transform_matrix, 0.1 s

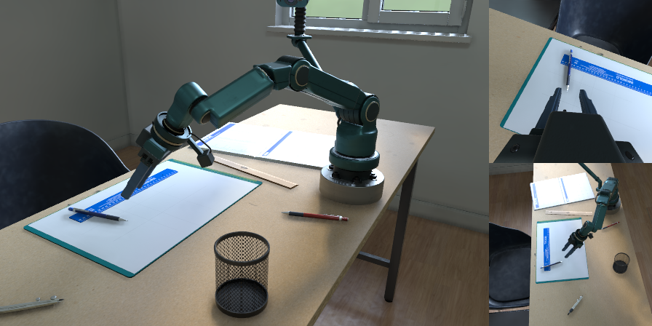R 499 47 84, 49 -32 -81, -50 -87 5, 36. Camera 465 826 439, -22 -90 -37, -97 23 1
matrix: 0.718 -0.498 0.486 0.499 -0.381 -0.866 -0.324 0.047 0.582 0.047 -0.812 0.084; gripper: 0.036

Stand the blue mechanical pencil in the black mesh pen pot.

matrix: 0.656 -0.530 0.537 0.524 -0.403 -0.848 -0.344 0.034 0.638 0.009 -0.770 0.061
